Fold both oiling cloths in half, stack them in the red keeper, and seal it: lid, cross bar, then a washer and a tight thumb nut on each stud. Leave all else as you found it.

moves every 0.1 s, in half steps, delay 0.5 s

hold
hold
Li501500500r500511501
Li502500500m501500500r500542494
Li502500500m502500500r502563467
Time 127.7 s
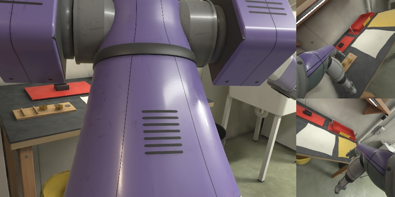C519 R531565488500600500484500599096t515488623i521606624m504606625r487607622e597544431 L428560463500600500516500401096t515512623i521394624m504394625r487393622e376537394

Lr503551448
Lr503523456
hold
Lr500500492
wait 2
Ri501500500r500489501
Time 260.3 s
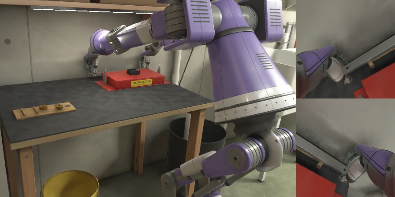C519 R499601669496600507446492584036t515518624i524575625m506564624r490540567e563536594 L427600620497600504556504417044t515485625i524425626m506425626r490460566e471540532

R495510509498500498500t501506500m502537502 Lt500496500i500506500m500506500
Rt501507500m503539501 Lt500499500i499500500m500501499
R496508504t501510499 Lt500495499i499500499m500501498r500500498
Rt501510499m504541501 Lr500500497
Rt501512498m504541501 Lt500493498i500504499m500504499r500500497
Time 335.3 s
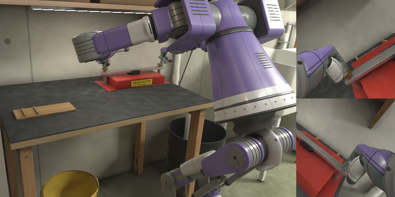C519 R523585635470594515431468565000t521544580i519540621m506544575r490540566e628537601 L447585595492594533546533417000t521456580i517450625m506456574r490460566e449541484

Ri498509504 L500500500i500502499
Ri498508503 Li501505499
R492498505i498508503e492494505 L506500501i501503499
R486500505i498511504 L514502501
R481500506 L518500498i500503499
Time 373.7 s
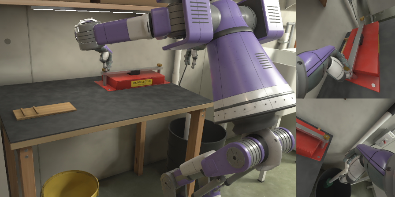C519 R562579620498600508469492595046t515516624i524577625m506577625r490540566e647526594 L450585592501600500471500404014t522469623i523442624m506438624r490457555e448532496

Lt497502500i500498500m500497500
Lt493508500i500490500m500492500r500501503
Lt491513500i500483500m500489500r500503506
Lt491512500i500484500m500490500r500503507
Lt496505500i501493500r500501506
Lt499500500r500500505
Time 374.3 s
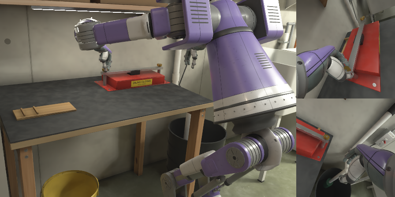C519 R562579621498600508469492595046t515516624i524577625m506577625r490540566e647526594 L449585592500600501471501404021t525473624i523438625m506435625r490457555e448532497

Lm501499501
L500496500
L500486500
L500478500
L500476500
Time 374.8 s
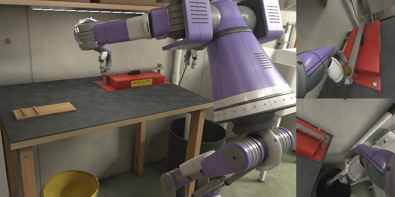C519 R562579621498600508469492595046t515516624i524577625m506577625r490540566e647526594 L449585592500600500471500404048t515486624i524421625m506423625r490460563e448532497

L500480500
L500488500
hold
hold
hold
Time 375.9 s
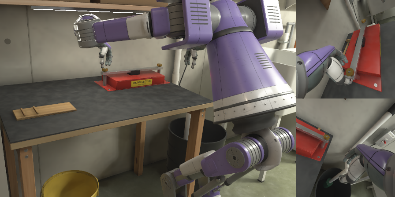C519 R562579621498600508469492595046t515516624i524577625m506577625r490540566e647526594 L449580592500600500471500404047t515484624i524422625m507422626r490460566e447530496

L501498397504466498500
L500498405504468498500
L500498444502482500500
L500500482500494500500
L500502500
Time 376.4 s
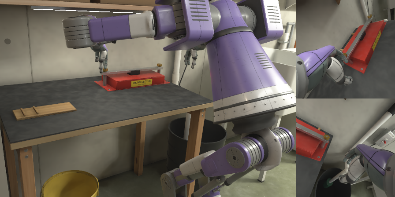C519 R562579621498600508469492595046t515516624i524577625m506577625r490540566e647526594 L449579566499600506501506400047t515484624i524422625m507422626r490460566e446526465

hold
hold
hold
hold
hold
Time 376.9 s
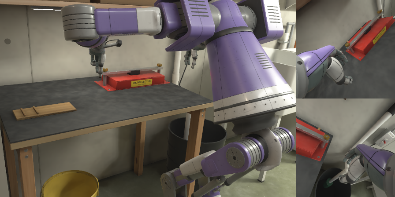C519 R562579620498600508469492595046t515516624i524577625m506577625r490540566e647526594 L449578547498600509523509403047t515484624i524422625m507422626r490460566e451518446

hold
hold
hold
hold
hold
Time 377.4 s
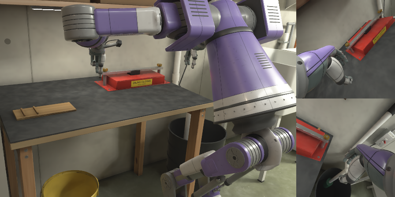C519 R562579621498600508469492595046t515516624i524577625m506577625r490540566e647526594 L449579547498600509523509403047t515484624i524422625m507422626r490460566e451518446

hold
hold
hold
hold
hold
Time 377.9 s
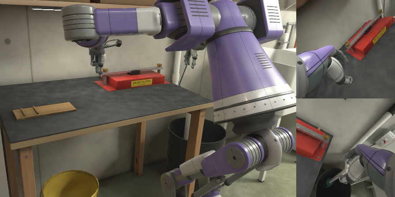C519 R562579621498600508469492595046t515516624i524577625m506577625r490540566e647526594 L449579547498600509523509403047t515484624i524422625m507422626r490460566e451518446

done
